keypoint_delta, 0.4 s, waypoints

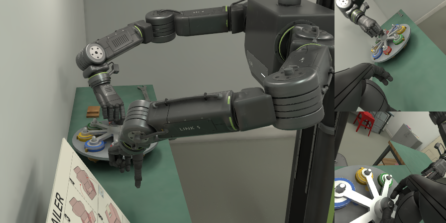R -148 536 1164, 0 100 0, 62 0 -78, 13, tips 14 22 90, 14 58 91, 6 36 62, -8 34 55, -18 33 50. L -81 541 891, 0 100 0, 46 0 -89, 62, tips 13 -2 105, 20 -77 106, 5 -77 105, -9 -34 55, -18 -33 50. Base. Camera 1419, 0 39 92, 100 -1 0

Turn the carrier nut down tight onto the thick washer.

R500500499505499494494499506t500505500i500493500m499500500r500499499l500500500 L500500500502500496498500504t500500500m500500500r500500499l500500499 B500500500
